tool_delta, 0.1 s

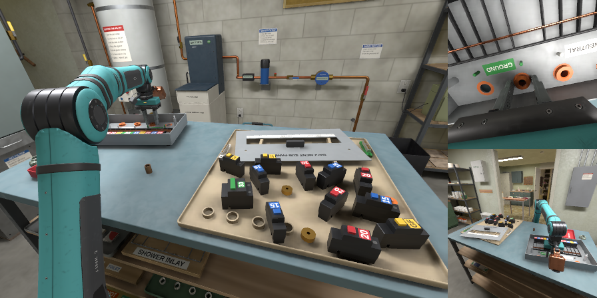R -378 356 949, 0 100 0, -99 0 12, 38. Base. Camera 1268, -3 49 87, 100 6 0

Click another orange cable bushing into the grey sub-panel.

R500500498500500500505 B500500500
